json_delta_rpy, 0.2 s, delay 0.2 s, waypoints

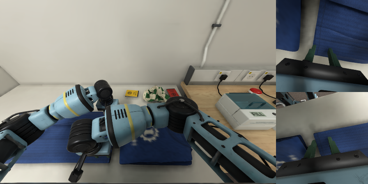R 285 157 898, 1 -1 -100, -2 100 -1, 40. L 497 165 892, 0 1 -100, -1 100 1, 40. Base. Head 0 42. Camera 166 0 1380, 74 0 -67, 0 -100 0

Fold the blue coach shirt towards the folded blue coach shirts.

{"right": {"position": {"x": 0.3, "y": -0.6, "z": -22.8}, "rotation": {"roll": 0.1, "pitch": -0.1, "yaw": 0.0}}, "left": {"position": {"x": -0.2, "y": -0.3, "z": -16.0}, "rotation": {"roll": -0.1, "pitch": -0.2, "yaw": 0.4}}, "base": {"forward": 0.0, "left": -0.4, "turn_left": 0.0}, "head": {"pan": -0.1, "tilt": 0.0}}
